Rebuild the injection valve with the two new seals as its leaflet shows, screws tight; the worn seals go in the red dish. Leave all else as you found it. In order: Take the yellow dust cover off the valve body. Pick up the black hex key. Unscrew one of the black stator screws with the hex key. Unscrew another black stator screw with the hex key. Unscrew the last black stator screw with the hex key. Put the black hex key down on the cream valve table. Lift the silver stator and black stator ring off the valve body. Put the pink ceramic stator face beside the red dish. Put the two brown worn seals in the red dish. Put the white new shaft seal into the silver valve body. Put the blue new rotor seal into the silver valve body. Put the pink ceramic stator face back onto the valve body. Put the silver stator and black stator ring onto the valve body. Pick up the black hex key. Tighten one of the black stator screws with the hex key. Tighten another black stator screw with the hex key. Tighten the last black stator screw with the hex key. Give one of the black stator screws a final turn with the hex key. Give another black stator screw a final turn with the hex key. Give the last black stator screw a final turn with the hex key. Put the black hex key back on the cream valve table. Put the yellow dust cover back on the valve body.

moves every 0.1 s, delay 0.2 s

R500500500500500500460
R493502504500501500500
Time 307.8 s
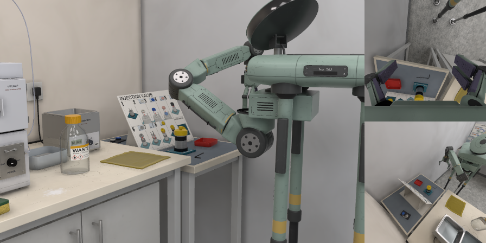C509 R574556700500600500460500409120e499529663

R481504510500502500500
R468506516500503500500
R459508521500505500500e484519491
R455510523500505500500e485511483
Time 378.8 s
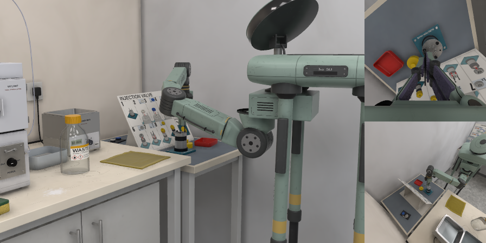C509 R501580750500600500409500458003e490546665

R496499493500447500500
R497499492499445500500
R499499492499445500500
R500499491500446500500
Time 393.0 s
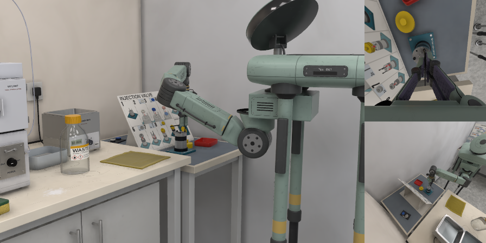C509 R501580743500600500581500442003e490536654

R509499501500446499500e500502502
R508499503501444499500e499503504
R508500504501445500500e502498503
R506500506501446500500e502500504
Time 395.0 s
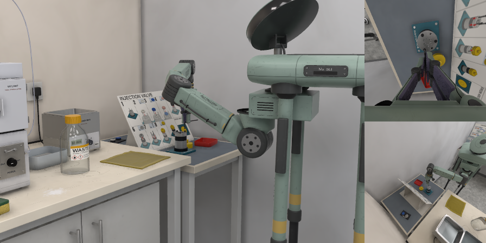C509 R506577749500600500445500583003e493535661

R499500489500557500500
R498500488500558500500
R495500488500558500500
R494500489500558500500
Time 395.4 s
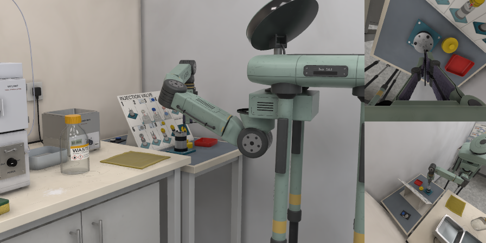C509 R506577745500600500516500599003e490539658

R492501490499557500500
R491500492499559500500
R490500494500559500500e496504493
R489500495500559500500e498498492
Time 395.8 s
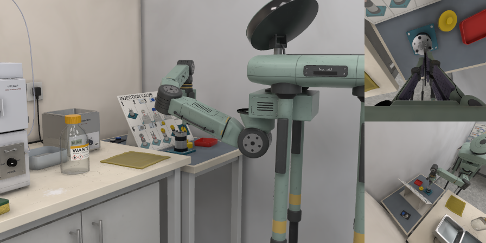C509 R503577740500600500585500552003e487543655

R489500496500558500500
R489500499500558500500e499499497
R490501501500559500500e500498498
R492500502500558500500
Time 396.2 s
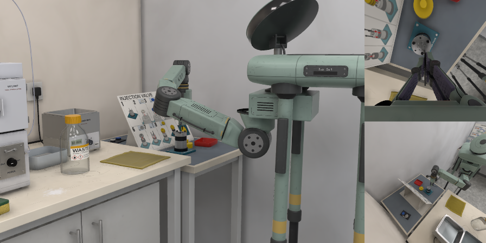C509 R499577738500600500595500469003e485545653

R492500503500558500500e501501502
R493500505500558500500e502498501
R495499505500559500500e502500504
R498499506501559500500e501504506
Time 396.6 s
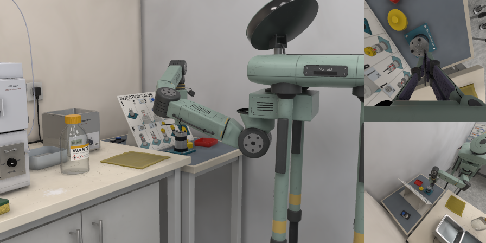C509 R495578738500600500538500408003e485545653

R499501506500556501500e503496503
R500503504500540501500e502496501
R501504502500522500500e500501501
R500503501500510500500
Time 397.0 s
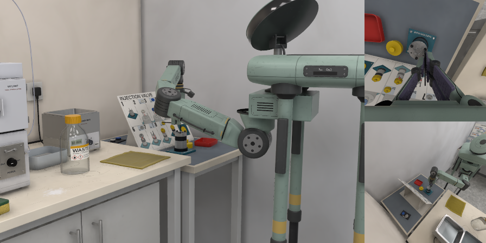C509 R493578741500600500455500411003e486544655

hold
R501500500
hold
hold
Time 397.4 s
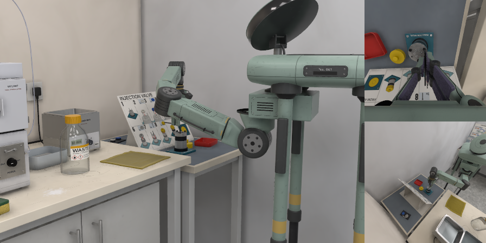C509 R494579741499600500437500422003e486545656

R500501500
R500502500
R500504500
R500504500
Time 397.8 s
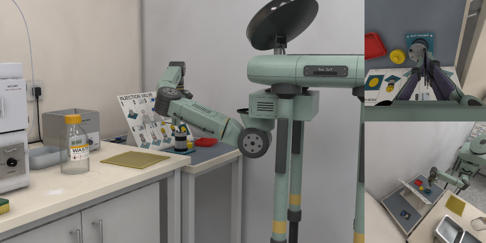C509 R494579741499600500437500422003e486545656

R500503500
hold
hold
hold
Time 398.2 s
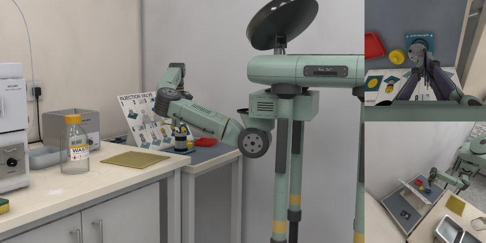C509 R494580741499600500437499422003e486545655

R499499497500478499500
R498499493500455499500
R499499491500446500500
R501499491500446500500
R503499492500446500500
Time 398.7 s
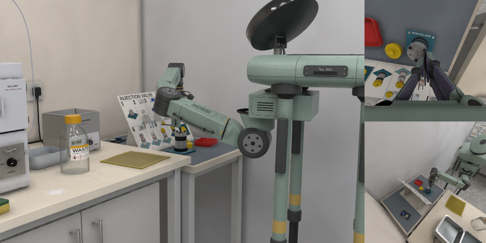C509 R493580740500600500466500406003e486544653

R504499492500445499500
R506499494499445499500
R507499495500445499500
R508499496500445500500e501495496
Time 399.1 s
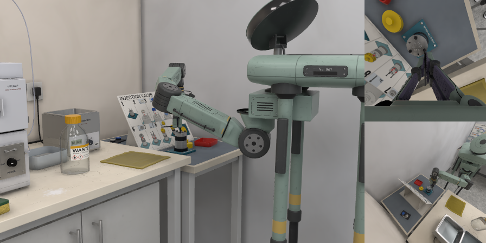C509 R494580737499600500544501410003e486539649

R509499498500445499500e500498498
R509499500500445499500e499503501
R509499501501445499500e500500501
R509500503501445500500e501501503
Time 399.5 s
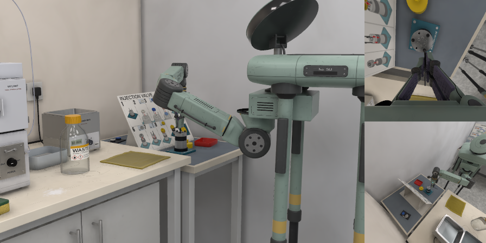C509 R497580735499600500595500470003e487536647

R508500505500445500500e502500506
R506500506500445499500e502499506
R505500507501445499500e501502506
R503500507501445500500e502499505
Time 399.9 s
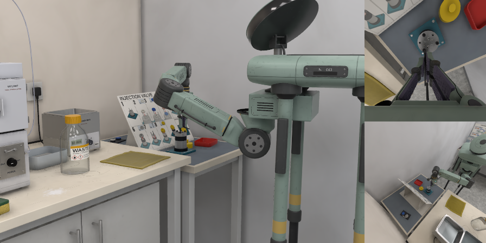C509 R501580736500600499581501558003e488536649

R502500508500445500500e502502508
R500500508500445500500e502501508
R499500508500446500500e503499506
R497500508501446500500e502501507
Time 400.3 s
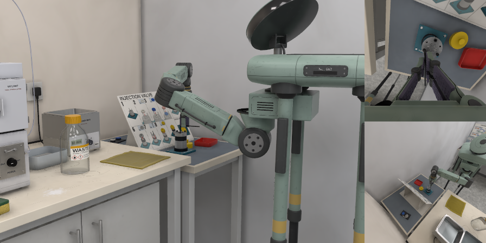C509 R502580739500600500513500599003e489536652

R496500507501445500500e502500505
R494500506501445500500e504494503
R494499505500450500500e506490502
R496497503500468500500
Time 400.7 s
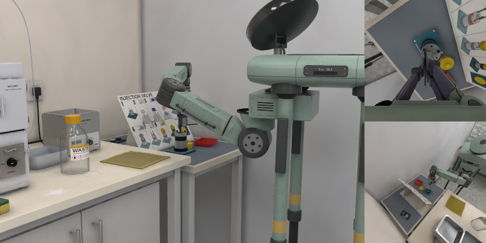C509 R501580742500600500445500583003e489536654

R500495500500495501500
R504496498500525501500
R506498496500547500500
R506500494500556500500
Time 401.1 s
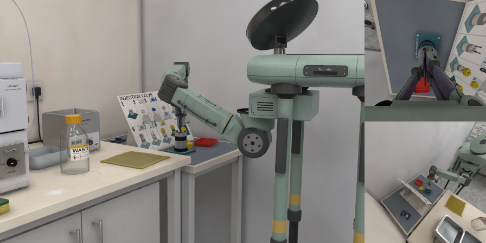C509 R500579743500600500417500556003e491534654

R504500492500557500500
R503500492500558500500
R501500491499558500500
R499500491499559500500
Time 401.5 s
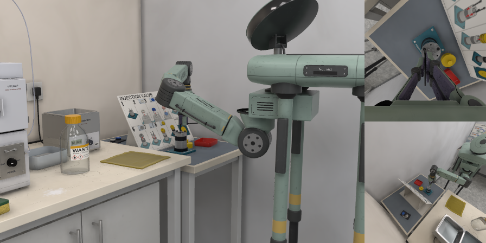C509 R502579741500600500474500597003e489537653

R498500492500558500500
R496501493500558499500
R494500493500558500500
R493500495500558500500e497505496
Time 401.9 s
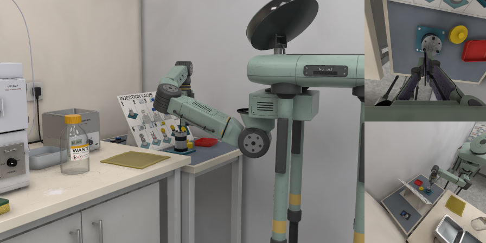C509 R501579737500600500565500576003e485544651

R492500496500559500500e499498495
R492500498500558500500
R491500500500559500500e500498498
R491501502500559500500e501498501
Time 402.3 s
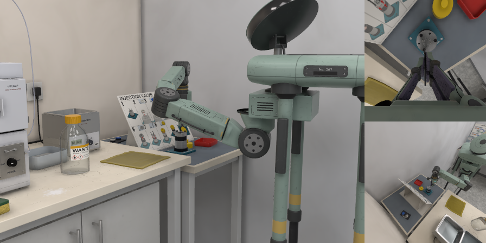C509 R499579735500600500599500511003e484545650

R492499504500558501500
R494500505500559501500e502500504
R495500507500558500500e503498505
R496500508500558500500e502503508
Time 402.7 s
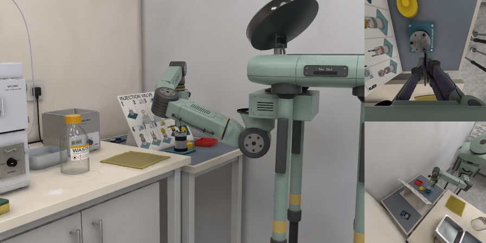C509 R495579736500600500572500431003e484545650

R498500508500558500500e501505508
R500500509500559500500e504496507
R502500509500559500500e504497507
R503500508501559500500
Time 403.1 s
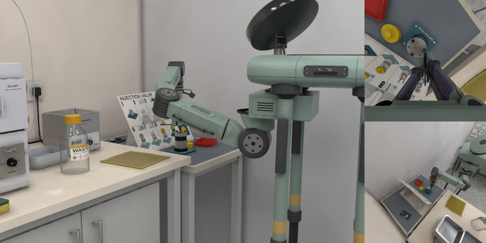C509 R493579739500600500484500401003e486545654

R504500507500555500500
R504500505500541500500
R503500502500523501500
R501500500500510500500
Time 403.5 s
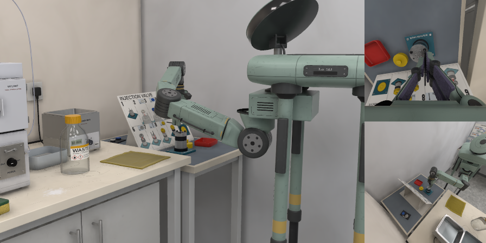C509 R494579742500600500421500439003e486547657

hold
hold
hold
R500501501
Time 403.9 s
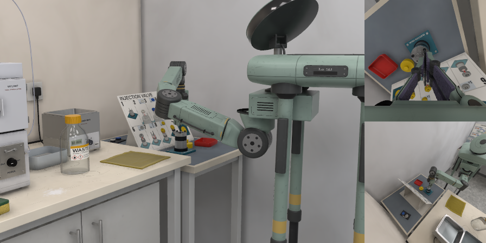C509 R495579743500600500410500457003e486547658

R500502501e501495498
R500504500e501492496
R500504499e501492496
hold
hold
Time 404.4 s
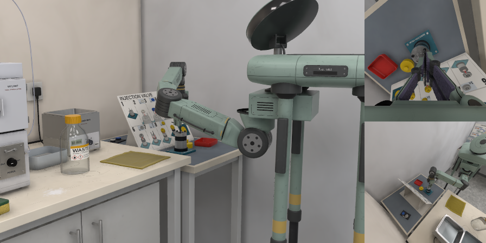C509 R495580743500600500410500457003e487546657

R500499500
R500497500
R500499500
R500503500
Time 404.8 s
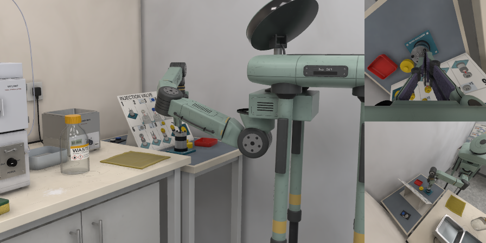C509 R495580743500600500410500457003e487544657

R499504500
hold
hold
R499499500
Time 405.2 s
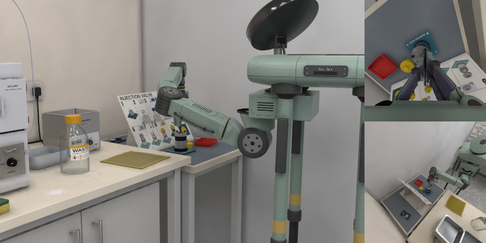C509 R495580743500600500410500457003e487545657

R499497500
R500499500
R500503500
hold
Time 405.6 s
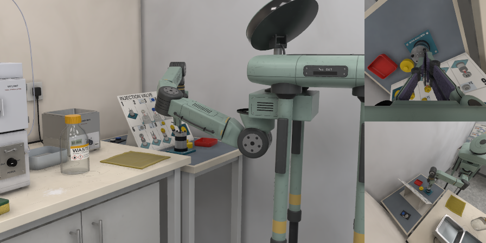C509 R495579743500600500410500457003e487544657

hold
R500500500
hold
R499500500500497500500
R498500498500478500500
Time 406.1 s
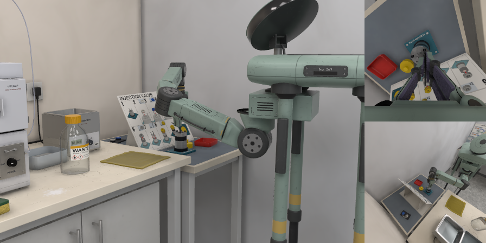C509 R495580743500600500410500457003e487545657

R496499495500457500500
R496499493500447500500
R497499492500445500500
R499499491500444500500
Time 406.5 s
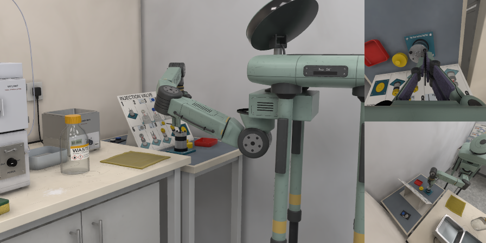C509 R494580742500600500435500424003e487543655

R500499491499444500500
R502499492499444500500
R504499492500445500500
R505499493500445500500e500495493
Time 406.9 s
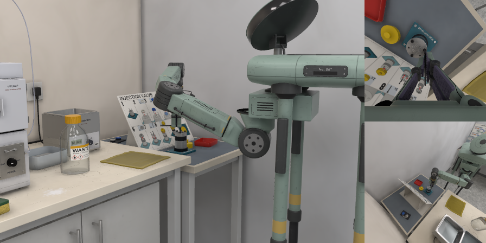C509 R493580738500600500512500401003e487539650

R507499494500444499500e500497495
R508500496500445499500e498502498
R508500498500445499500e499501499
R508500500500445499500e499503501
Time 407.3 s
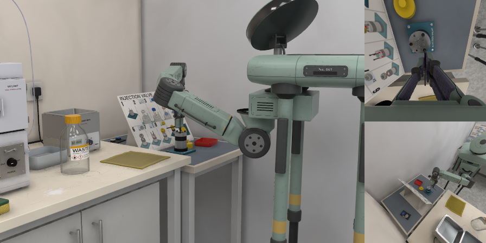C509 R495580735499600500581501442003e487535647

R509500501500444500500e501500501
R508500503501445500500e500501502
R508500505501445500500e501501504
R506500506501445499500e500503506
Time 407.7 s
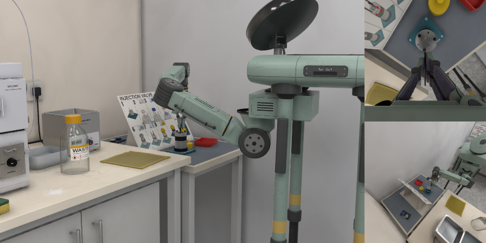C509 R499580735499600499598501519003e487536647

R505500507501445500500e501502507
R503500508501444500500e504496506
R502500509500444500500e503500508
R500500509501444500500e503500508
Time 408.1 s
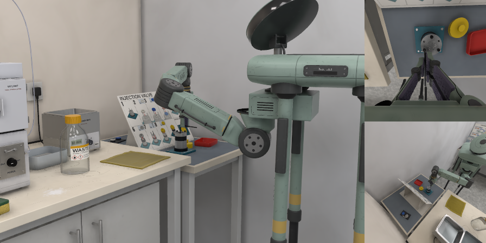C509 R502580737500600500553500585003e487536650

R499500508501445500500e501502506
R497500508501445500500e501503507
R495500507500445500500e504497506
R494500506500444500500e506491503
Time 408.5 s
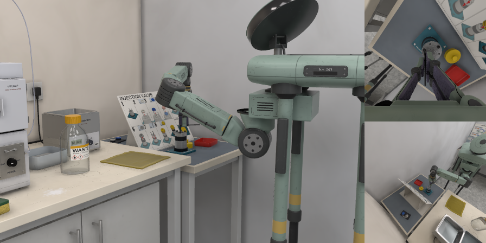C509 R502580741500600500473500596003e489536653

R494499505500449501500
R496497503500470501500
R499494501501494501500
R503495497501524500500
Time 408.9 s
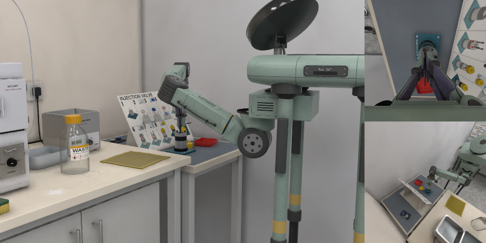C509 R499580743500600500414500552003e491534654

R506498495500547500500
R506501494499557500500
R505501493499557500500
R503500492500558500500
